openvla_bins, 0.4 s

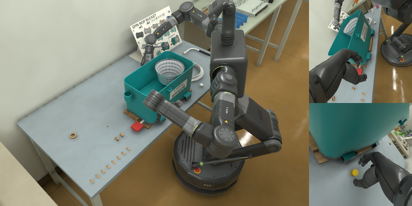R -30 -202 1750, 1 71 71, -20 70 -69, 53, tips 15 13 124, 24 81 126, 6 81 125, -10 40 67, -21 39 59. L 24 57 1247, 0 71 71, -10 70 -71, 40, tips 15 -19 125, 24 -74 125, 6 -74 125, -10 -40 66, -21 -39 59. Base. Camera 1848, 0 -71 -71

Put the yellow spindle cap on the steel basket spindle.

128 135 135 128 128 128 124 128 131 128 128 125 128 128 125 128 128 128 128 128 128 128 128 128 128 128 128 128 107 128 128 128 128 128 128 128 128 128 128 128 128 128 128 128 128 128 128
